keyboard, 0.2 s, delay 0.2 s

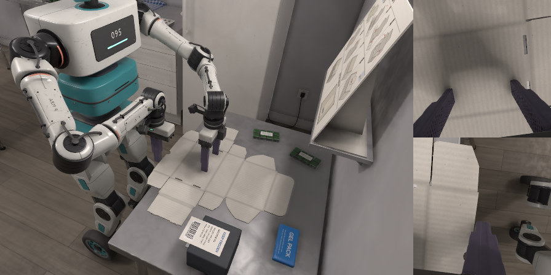R -145 730 747, 0 100 0, -91 0 42, 0. L 51 726 743, 0 100 0, 42 0 91, 90. Base. Camera 741, 3 64 77, 100 -5 0

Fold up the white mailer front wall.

R> d3 r2 s2
